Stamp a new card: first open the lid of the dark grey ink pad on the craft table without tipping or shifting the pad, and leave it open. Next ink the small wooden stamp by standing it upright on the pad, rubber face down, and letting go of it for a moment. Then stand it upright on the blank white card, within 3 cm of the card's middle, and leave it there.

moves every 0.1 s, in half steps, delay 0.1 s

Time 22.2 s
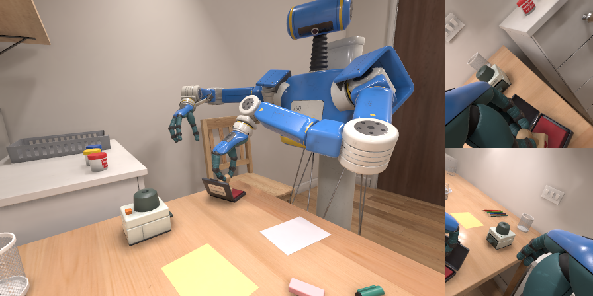C513 R470534446520593468447483417084t515497625i521596625m504596625e494497562 L503559413500600500584500555016t516471624i521441625m504439626e580529366

Lt499510500i500487500m500489499
Lt499506500i500489501
Lt499502500m500494500
Li500498500m500499500
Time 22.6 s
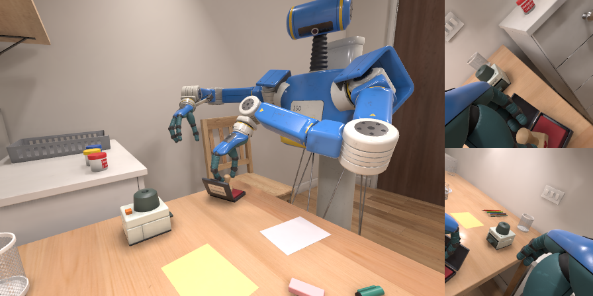C513 R470534446520593468447483417084t515497625i521596625m504596625e494497562 L503560413500600500584500555035t515479624i521429625m504428625e580529366

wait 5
Lt500495500i500504500m500505500
hold
Lt500495500i500504500m500505500
Lt500496500i500504500m500505500
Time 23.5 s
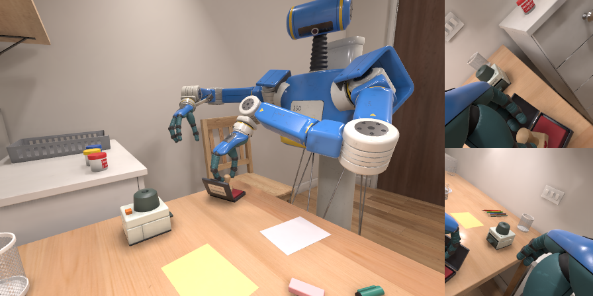C513 R470534446520593468447483417084t515497625i521596625m504596625e494497562 L503560413500600500584500555027t515474624i521432625m504433625e580529366

Lt500496500i500504500m500505500
Lt500496500i500504500m500505500
Lt500496500i500504500m500505500
Lt500501500i500504500m501500500
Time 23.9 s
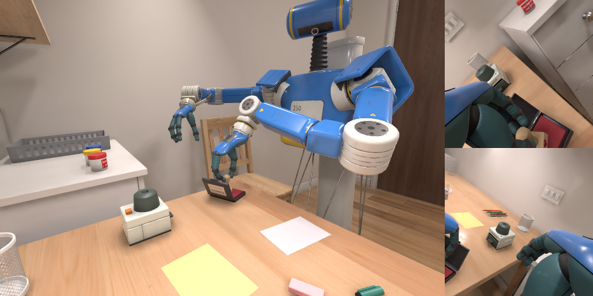C513 R470534446520593468447483417084t515497625i521596625m504596625e494497562 L503560413500600500584500555018t515470625i521437625m504438625e580529366

Li500504500
Li500505500
Lt500497500i499500500m500501500
Lt500492498i499501499m500503499
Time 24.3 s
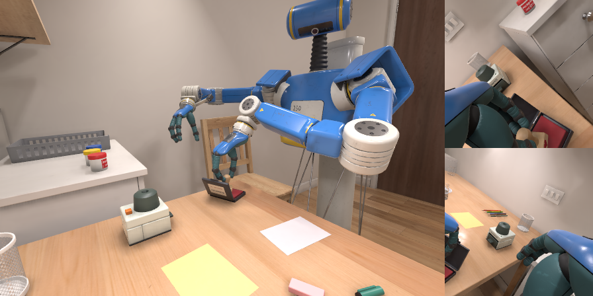C513 R470534446520593468447483417084t515497625i521596625m504596625e494497562 L503560413500600500584500555019t515472625i522440626m505437625e580529366

Lt500491498i500501499
Li500504499
L504490500t500492498i500505499m500504499
L506478501m500504498
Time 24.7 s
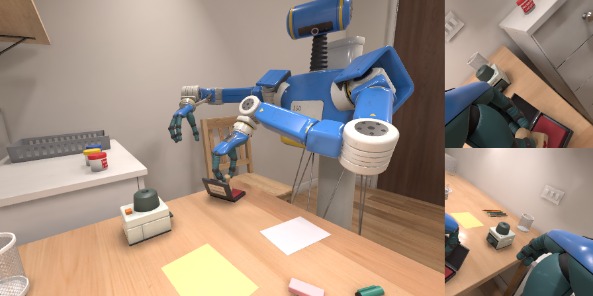C513 R470534446520593468447483417084t515497625i521596625m504596625e494497562 L503560413500600500584500555016t516469624i521440625m504437626e580529366

L524468493t500491497i500505498m500505498
L552468476t500490497e537482470
L574474457
L583484446
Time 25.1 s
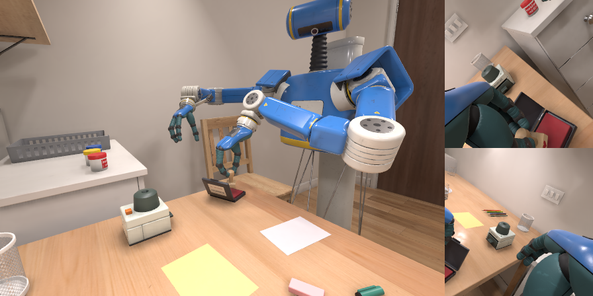C513 R470534446520592468447483417084t515497625i521596625m504596625e494497562 L510554410500600500584500555014t515469624i522442625m504438625e587526360

L575492434t501489497i499505498m500506498
L560496421t501488497
L549498413
L543498410e601460474
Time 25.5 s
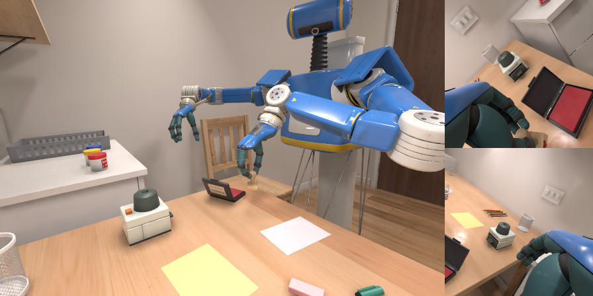C513 R470534446520593468447483417084t515497625i521596625m504596625e494497562 L524553395500600500584500555014t516468624i521442624m504438625e608523352

L542498409
L541496406i500506498
L540496408m501507497
L542496409
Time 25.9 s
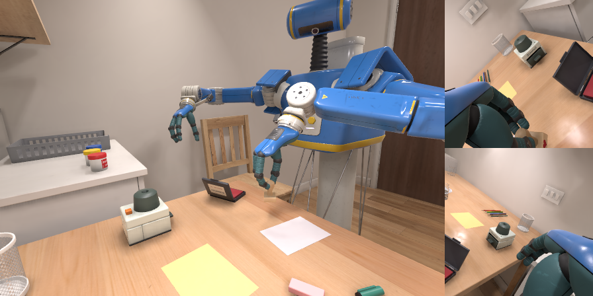C513 R470534446520593468447483417084t515497625i521596625m504596625e494497562 L532553376500600500584500555013t516468624i521442624m504438625e628513349

L537504417
L529514436
L517522461
L509524484
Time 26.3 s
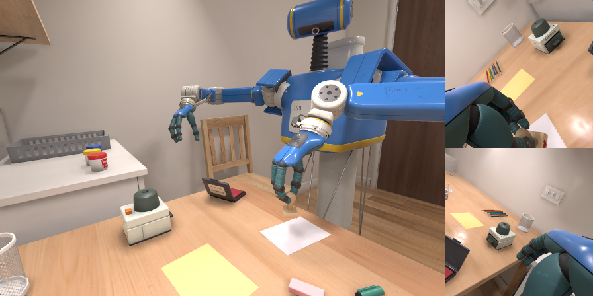C513 R470534446520593468447483417084t515497625i521596625m504596625e494497562 L538555362500600500584500555013t516468624i522442624m504438625e639507350

L505518496
hold
L501500503
hold
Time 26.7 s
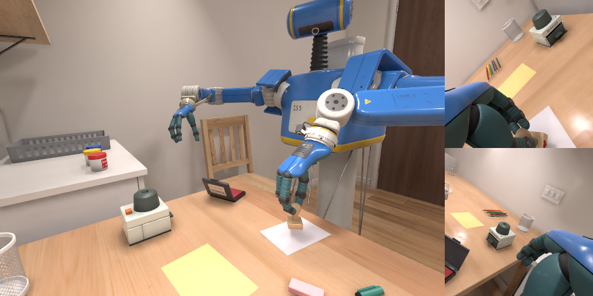C513 R470534446520593468447483417084t515497625i521596625m504596625e494497562 L539559359500600500584500555013t516468624i522442624m504438625e641507350

Lt499488497i499505499
L502498501
L503506502
L503514504
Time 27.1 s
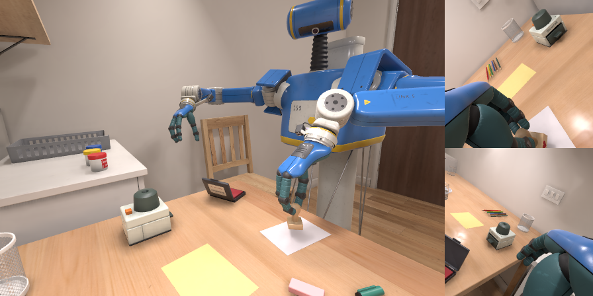C513 R470534446520593468447483417084t515497625i521596625m504596625e494497562 L539559359500600500584500555013t515468624i521443625m504438625e641508350

L503516504
L502512501
L502508501
L502506501
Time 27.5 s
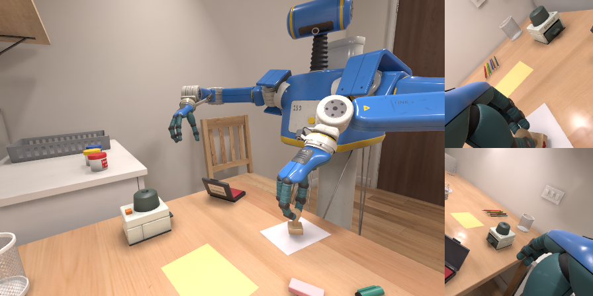C513 R470534446520593468447483417084t515497625i521596625m504596625e494497562 L539562360500600500584500555013t515468624i521443625m504438625e641509351

hold
hold
hold
hold
Lt501490497i499503499m500505498
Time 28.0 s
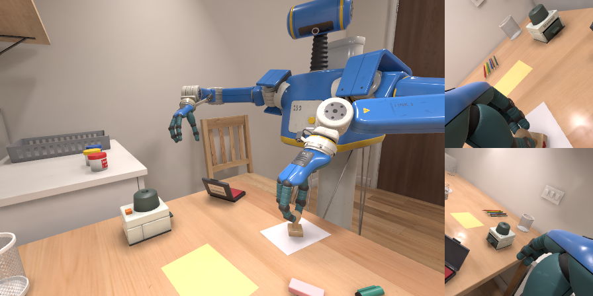C513 R470534446520593468447483417084t515497625i521596625m504596625e494497562 L539563360500600500584500555013t515468624i521443625m504438625e641510351

Lt500497499i500501499m500502499
Lt500501500i500499500m500499500
Lt500503500i500497500m500497500
Lt500505500i500495500m500495500
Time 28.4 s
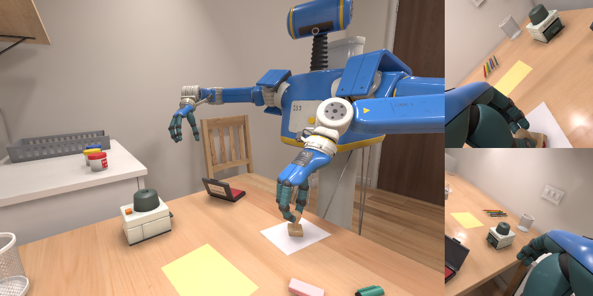C513 R470534446520593468447483417084t515497625i521596625m504596625e494497562 L539563360500600500584500555017t515470625i521441625m504436625e641510351

Lt500516499i500481500m500485499
Lt500516500i500480501m500484500
Lt500511500m500489500
Li500494500
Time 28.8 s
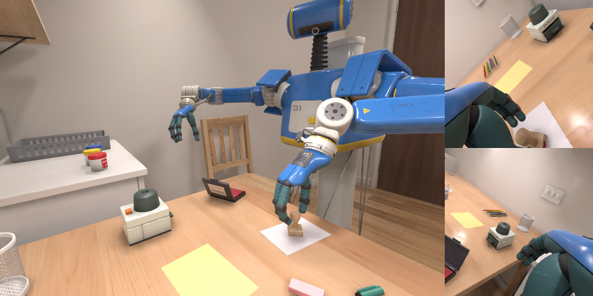C513 R470534446520593468447483417084t515497625i521596625m504596625e494497562 L539563360500600500584500555050t515486624i521421626m504420625e641510351

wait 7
L501496503
hold
L502492501
L502484501
L502472501
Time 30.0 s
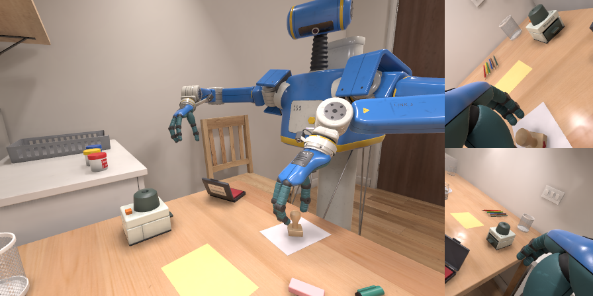C513 R470534446520593468447483417084t515497625i521596625m504596625e494497562 L539563360500600500584500555052t515487624i521420625m504420625e641509351

L502446501
L505424503
L513412510
Re499500497 L521414516e514440503
